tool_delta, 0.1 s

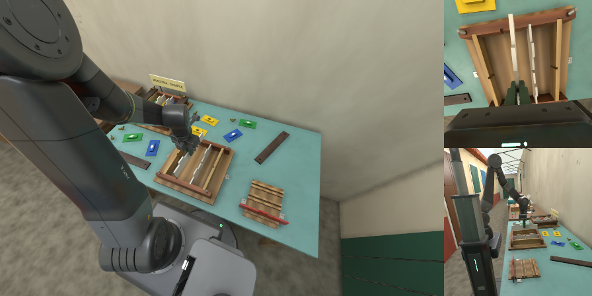R -147 576 363, 0 100 0, 91 0 -42, 5. Base. Head -68 56. Camera 710, 0 83 56, 100 0 0

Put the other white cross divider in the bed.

R503479518500500494495 E500500
